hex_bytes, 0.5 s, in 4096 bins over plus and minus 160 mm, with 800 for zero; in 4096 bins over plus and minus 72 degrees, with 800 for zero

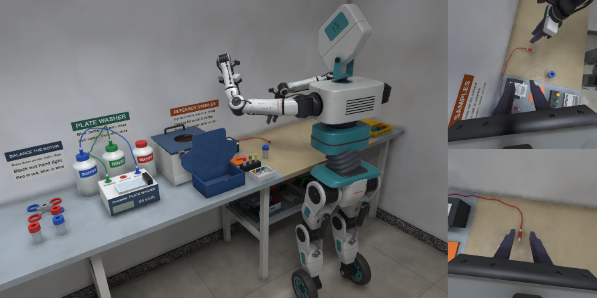R 287 697 1992, -21 91 36, 86 0 51, 40. L 51 497 1837, 23 93 29, 79 0 -62, 40. Base. Camera 857, -2 41 91, 100 4 0

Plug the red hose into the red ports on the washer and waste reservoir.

6B17F2B607FE7F880CAFE800800800800800800B00800800800
